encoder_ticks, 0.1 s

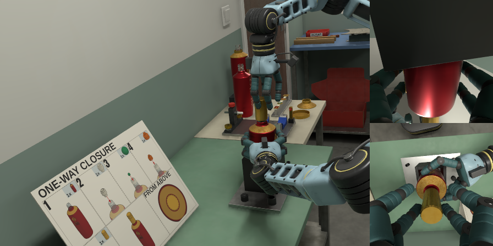R joints 125 6 -114 75 -52 83 160, 483 10 282, 0 0 -100, 19 98 0, 48, tips 19 -32 131, 19 32 131, -19 23 134, -19 -22 134. L joints 59 49 -88 94 9 33 -37, 504 11 162, 23 -97 0, 97 23 1, 74, tips 18 45 131, 19 -45 131, -19 -45 131, -19 44 131. Torso joints 669. Base. Camera 276 1145 673, 35 -87 -35, -93 -33 -14
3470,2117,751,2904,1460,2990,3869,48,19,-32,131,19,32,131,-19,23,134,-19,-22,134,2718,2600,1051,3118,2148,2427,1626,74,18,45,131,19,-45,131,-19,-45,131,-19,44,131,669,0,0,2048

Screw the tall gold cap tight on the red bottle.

3469,2121,754,2910,1457,2990,3855,48,19,-32,131,19,33,131,-19,20,134,-19,-19,134,2716,2605,1051,3125,2150,2426,1627,59,19,18,127,19,-4,122,-19,-2,121,-19,3,122,668,0,0,2048
